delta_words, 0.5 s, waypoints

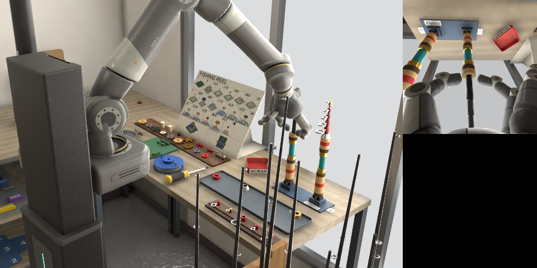R 327 627 1494, 31 89 34, -63 -7 77, 32, tips 0 -29 158, 30 123 158, 0 26 161, -30 122 159. Base. Camera 856, 1 39 92, 100 -1 0

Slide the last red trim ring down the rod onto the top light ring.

R left 57 up 2 near 27 ccw 5t500500500i500502498m500500500r500502498 B500500500
